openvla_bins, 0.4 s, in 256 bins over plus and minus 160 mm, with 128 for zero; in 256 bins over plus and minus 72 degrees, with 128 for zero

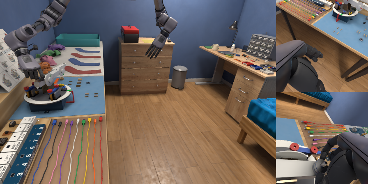R -530 -59 898, -5 87 48, 78 33 -53, 17, tips 16 23 108, 22 64 110, 5 44 66, -12 42 59, -27 39 54. L 91 -300 1232, -40 48 78, 40 -67 63, 96, tips 15 12 123, 26 -105 124, 5 -106 125, -16 -106 122, -40 -102 103. Base. Camera 568, 5 -89 -46

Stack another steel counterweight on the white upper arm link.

128 128 128 128 128 128 68 128 125 128 129 135 128 128 128 133 128 128 132 128 128 131 128 128 128 128 128 128 255 128 128 128 128 128 128 128 128 128 128 128 128 128 128 128 128 128 128
